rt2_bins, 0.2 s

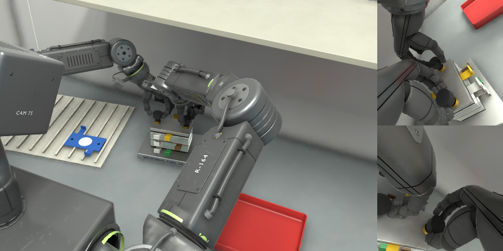R 629 -44 925, -1 0 -100, 98 -18 -1, 28, tips 13 19 105, 20 60 105, 5 60 105, -8 34 53, -18 33 49. L 616 40 926, 0 1 -100, -30 95 1, 28, tips 11 -18 104, 20 -59 105, 5 -59 105, -8 -34 51, -18 -33 46. Base. Camera -169 -349 1575, 74 27 -62, 38 -92 4

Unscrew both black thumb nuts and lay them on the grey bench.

0 127 127 128 127 127 90 164 128 128 128 128 128 128 128 128 128 128 128 128 128 128 128 128 128 128 127 126 89 165 128 128 128 128 128 128 128 128 128 128 128 129 128 127 129 128 128 128
